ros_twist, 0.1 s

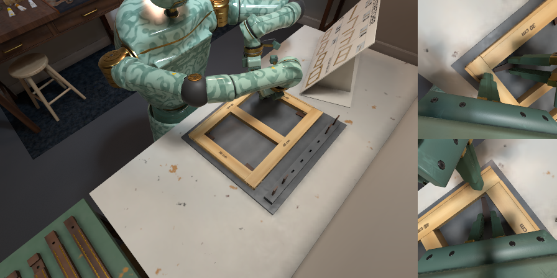R 495 135 27, -42 18 -89, 39 92 0, 16. L 427 159 40, 23 -7 -97, 62 -76 20, 0. Base. Camera 835 -448 688, -44 36 -82, 70 71 -7

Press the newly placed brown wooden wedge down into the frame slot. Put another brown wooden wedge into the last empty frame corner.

right_twist: {linear: {x: -0.018, y: 0.006, z: -0.004}, angular: {x: 0.00, y: 0.00, z: 0.00}}
right_gripper: {position: 0.000}
left_twist: {linear: {x: 0.000, y: 0.000, z: 0.000}, angular: {x: 0.00, y: 0.00, z: 0.00}}
left_gripper: {position: 0.000}
cmd_vel: {linear: {x: 0.000, y: 0.000}, angular: {z: 0.00}}
